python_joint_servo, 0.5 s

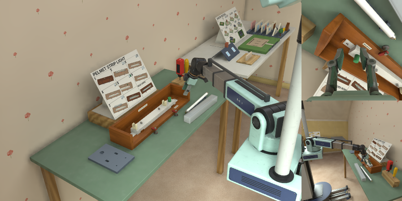R joints 34 88 105 107 14 -67 102, 701 -382 117, 42 -2 -91, -60 75 -29, 38. Torso joints 661. Base. Camera -223 1178 1107, 53 -68 -50, -81 -59 -5
arm.servo_j([0.596, 1.531, 0.105, 0.107, 0.239, -1.167, 1.773])
arm.gripper.move(0.038)
torso.move(0.661)
base.move(0.000, 0.000, 0.000)

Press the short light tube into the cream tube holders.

arm.servo_j([0.644, 1.542, 0.135, 0.137, 0.037, -1.490, 1.054])
